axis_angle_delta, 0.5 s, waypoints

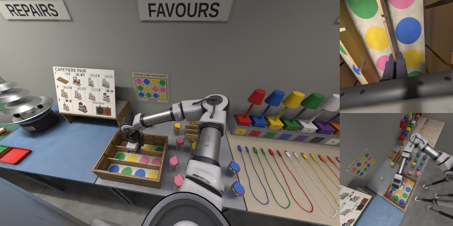R 516 301 813, 0 -1 -100, 99 17 0, 3. Base. Camera 249 26 1414, 70 23 -67, 31 -95 0

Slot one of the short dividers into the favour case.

position: 0.0 0.0 -0.1; rotation: -0.96 0.11 -0.26 0.1; gripper: 3.0
base: 0.0 0.0 0.0
